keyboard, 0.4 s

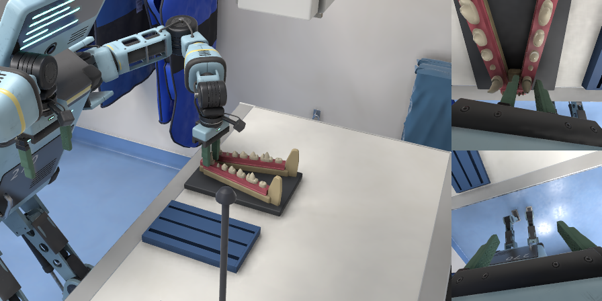R -362 719 1044, 0 100 0, -44 0 -90, 110. L -18 938 1377, 0 100 0, -59 0 -81, 30. Base. Camera 1015, 1 55 83, 100 -3 0

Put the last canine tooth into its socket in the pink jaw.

L> r38
